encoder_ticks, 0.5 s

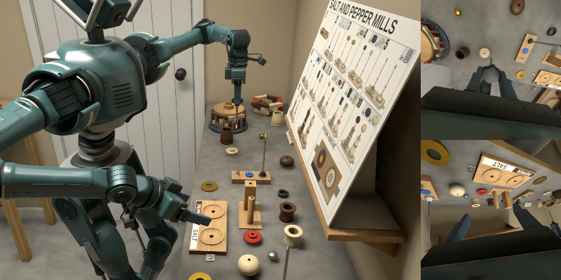R joints 114 90 -135 128 -84 24 -24, 406 -246 145, 51 60 -62, -77 64 -1, 94. L joints 112 66 -101 120 -78 93 70, 380 271 237, 1 -1 -100, 28 -96 1, 35. Torso joints 455. Base. Camera 646 -853 662, -28 85 -45, 95 31 0
3342,3072,516,3505,1092,2318,1771,94,3325,2795,899,3415,1163,3104,2847,35,455,0,0,2048

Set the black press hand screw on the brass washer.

3342,3072,516,3505,1091,2319,1772,94,3344,3096,927,3414,1102,3226,3235,0,455,0,0,2048
